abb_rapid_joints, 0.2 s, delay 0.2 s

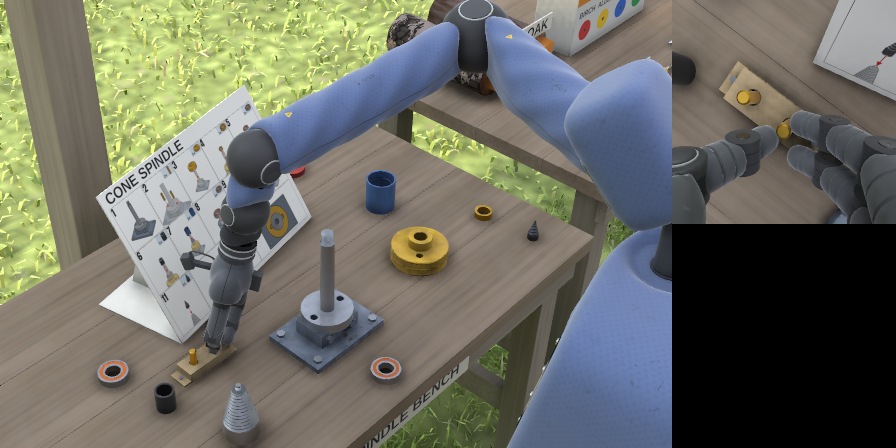R joints 97 21 -103 104 -65 -1 -130, 743 81 51, 10 21 -97, 55 -83 -12, 8, tips 0 -16 176, 15 14 178, -15 14 178. Torso joints 570. Base. Camera -255 856 1297, 53 -57 -62, -73 -69 1
MoveAbsJ [96.6,20.7,-103.2,103.6,-65.3,-1.3,-130.3], vmax, fine, tool0;
g_MoveTo 7.6;
Set_thumb [0.0,-16.2,176.3];
Set_index [15.2,14.0,178.0];
Set_middle [-15.2,13.8,177.9];
Set_torso [570.2];
Set_base [0.0,0.0,0.0];

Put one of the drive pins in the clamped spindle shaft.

g_MoveTo 2.5;
Set_thumb [0.0,-13.7,175.6];
Set_index [15.2,11.1,177.6];
Set_middle [-15.2,7.2,178.0];
